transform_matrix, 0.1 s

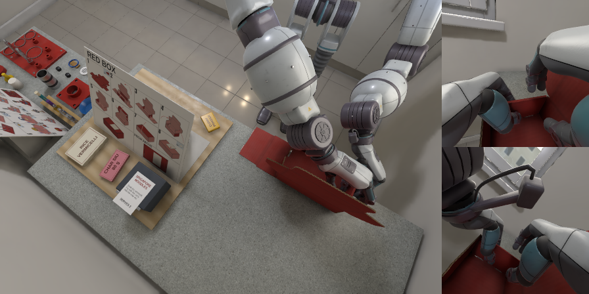R 750 251 953, 19 32 -93, 15 92 35, 49, tips 21 23 153, 30 93 154, 6 93 154. L 717 291 884, 60 -10 -79, -16 -99 0, 3, tips 22 -43 151, 26 -66 153, 5 -67 153. Base. Camera 1010 -28 1620, -33 -17 -93, -41 91 -2
right matrix: -0.969 0.153 0.193 0.750 0.210 0.923 0.322 0.251 -0.129 0.352 -0.927 0.953; gripper: 0.049; thumb: 0.021 0.023 0.153; index: 0.030 0.093 0.154; middle: 0.006 0.093 0.154
left matrix: 0.783 -0.165 0.600 0.717 -0.130 -0.986 -0.101 0.291 0.608 0.001 -0.794 0.884; gripper: 0.003; thumb: 0.022 -0.043 0.151; index: 0.026 -0.066 0.153; middle: 0.005 -0.067 0.153
base: 0.000 0.000 0.000

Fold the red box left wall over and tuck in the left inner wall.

right matrix: -0.969 0.154 0.191 0.751 0.210 0.923 0.322 0.252 -0.127 0.352 -0.927 0.951; gripper: 0.050; middle: 0.006 0.093 0.155
left matrix: 0.790 -0.164 0.591 0.716 -0.126 -0.987 -0.104 0.290 0.600 0.008 -0.800 0.873; gripper: 0.000; thumb: 0.026 -0.073 0.138; index: 0.029 -0.045 0.143; middle: 0.006 -0.057 0.148
